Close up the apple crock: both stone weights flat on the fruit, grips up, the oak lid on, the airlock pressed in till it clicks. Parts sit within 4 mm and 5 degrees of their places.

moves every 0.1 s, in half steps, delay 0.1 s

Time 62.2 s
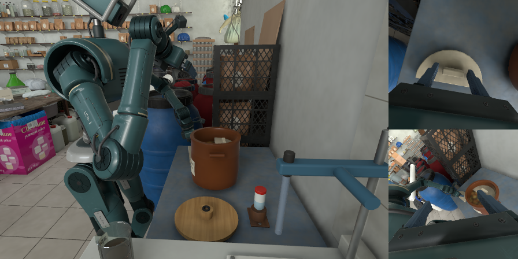C520 R487515437528545585583533455110e458557359 L502629526531595502506500400067e451550587

hold
L500500500
L500500500500500500460
L500500500500500500460
L500500500500500500460
L500500500500500500460
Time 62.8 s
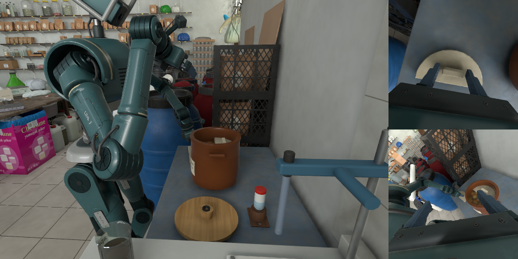C520 R487515437528545585583533455110e458557359 L502629526531595502506500400057e451551587

L500500500500500500460
L500500500500500500490
L500500500500500500490
L500500500500500500490
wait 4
L500478500
L500452498500502500500
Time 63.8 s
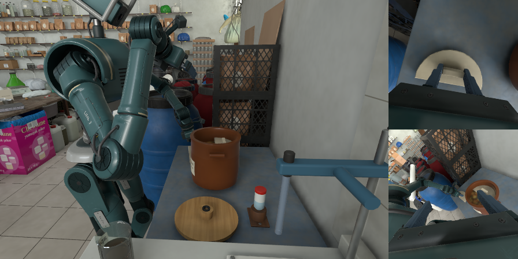C520 R487515437528545585583533455110e458557359 L502629526531595502506500400048e451551587

L506420490500518498500
L505402484500536498500
L507408478498552498500
L507424474500562500500e509456514
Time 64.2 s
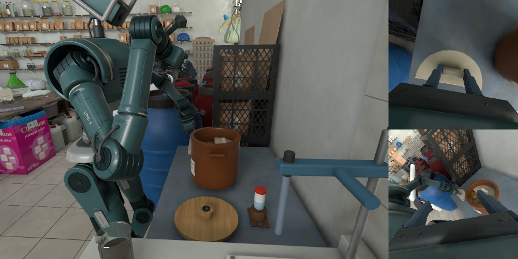C520 R487514437528545585583533455110e458557359 L502614524531595498492500400048e451544590

L505432472500564500500e510462510
L505432472500564498500e510466506
L505434472500564498500
L505434474500564500500
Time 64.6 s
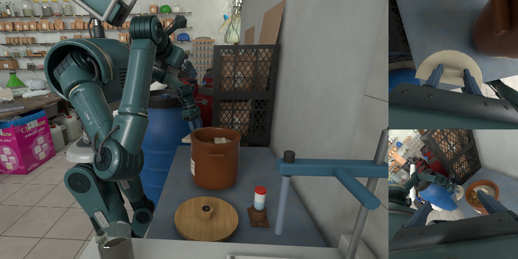C520 R488515437528545585583533455110e458557359 L503599518526595484447500415048e453536593

L505436476500564500500
L505436474498566498500
L503436474498566498500
L503436474500564498500
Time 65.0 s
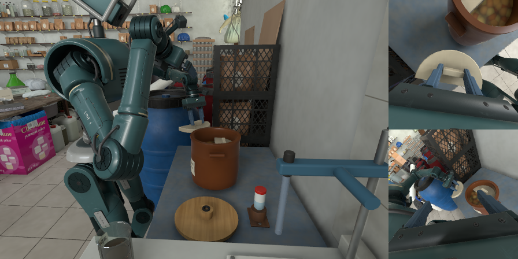C520 R487515437528545585583533455110e458557359 L504585513515595473413500450048e457531592

L503440474500564498500
L505446470500564500500
L504456466500564500500
L508466458500564498500
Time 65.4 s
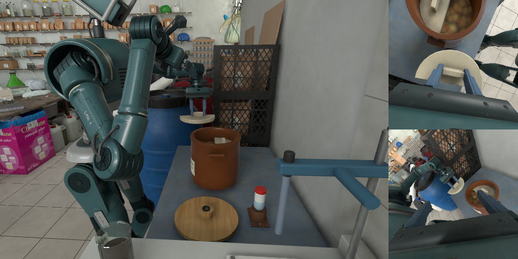C520 R487515437528545585583533455110e458557359 L504574508503595469400500491048e465529588

L510480451500564498500e560500447
L511490445500564500500e561498441
L513500441498564500500e559502433
L513502439498564498500e555504429
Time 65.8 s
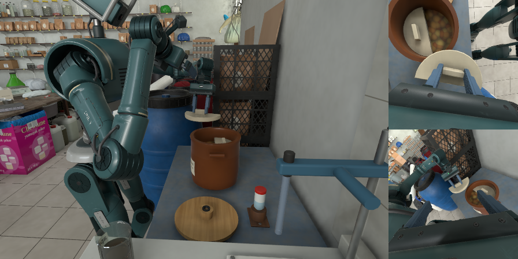C520 R487515437528545585583533455110e458557359 L506568496486595473411500545048e478529576

L513502439500564498500e554502419
L515502439500564500500e548496420
L515502439500564500500e542496416
L515502441500562498500e536496414
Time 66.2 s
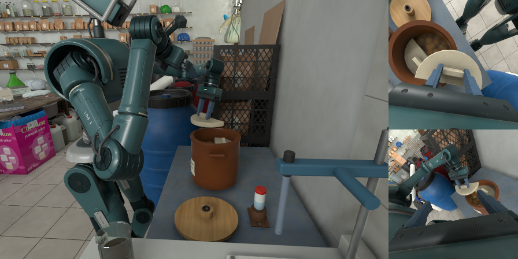C520 R487515437528545585583533455110e458557359 L509570483475595482443500582048e489529559

L515502441498564498500e530496412
L515502445498560500500e526486413
L514502455500548500500e519476429
L509500470500534498500e512474453
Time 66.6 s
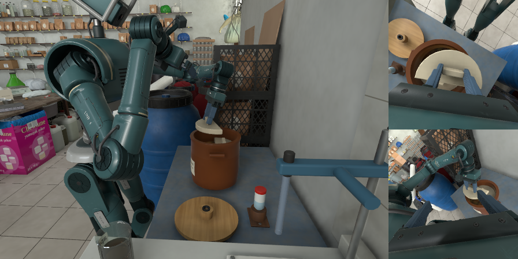C520 R487515437528545585583533455110e458557359 L512571472470595494481501598048e496528540

L503498486e505484480
L502496496500504500500e502490494
hold
hold
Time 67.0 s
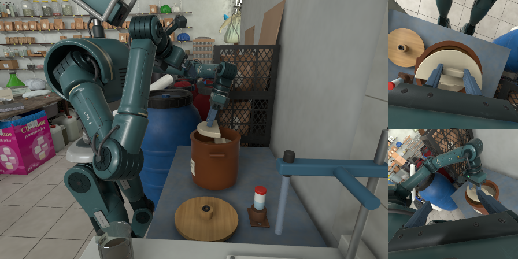C520 R487515437528545585583533455110e458557359 L514571466470595500502500600048e498524534

L492506500500502500500
L486518501
L488522501
L494522498
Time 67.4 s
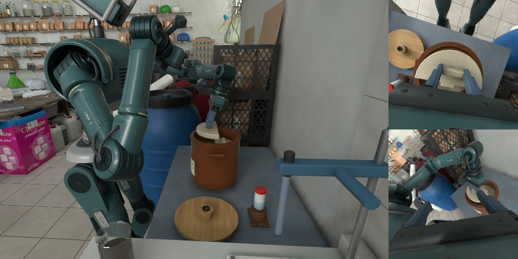C520 R487515437528545585583533455110e458557359 L512573466470595501503500600048e497526534

L494530498
L494538500
L494540500
L494542500
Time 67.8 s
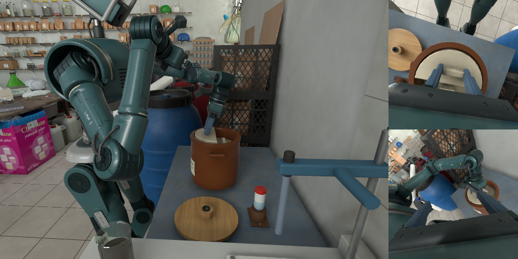C520 R487515437528545585583533455110e458557359 L511581466470595501503500600048e497529534

L496540500
L498536500
L500526500
L500516500
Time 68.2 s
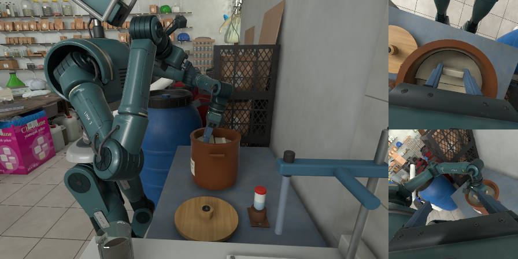C520 R487515437528545585583533455110e458557359 L510589466469595501503500600048e496534534

L500506500
hold
hold
L500498500
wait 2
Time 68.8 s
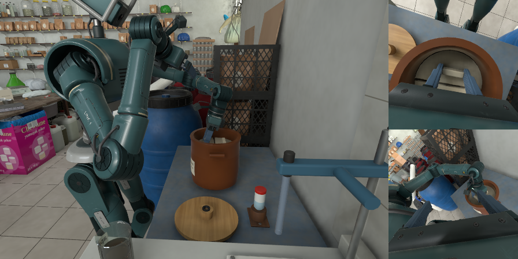C520 R487515437528545585583533455110e458557359 L510592466470595501503500600048e496535534

hold
L500496500
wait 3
L500496500500500500517
L500500500
hold
hold
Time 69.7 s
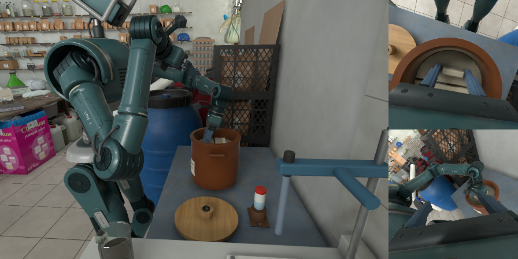C520 R487514437528545585583533455110e458557359 L510592466470595501503500600062e496535534

hold
hold
R510518494496504500500 L500480500
R519540487490510502493 L500456500500498500500
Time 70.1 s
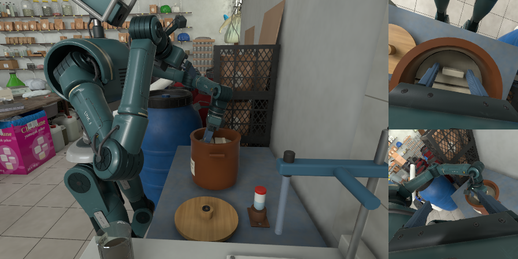C520 R488515437528545585583532455110e458557359 L510592466469595501503500600065e496535534

R529566479484514505500 L502430498498484498500
R535584470480520505488 L502414498496466498500
R536594464476522507500 L502420506494452496500
R532598460476522507484e445520489 L499440518494442494500
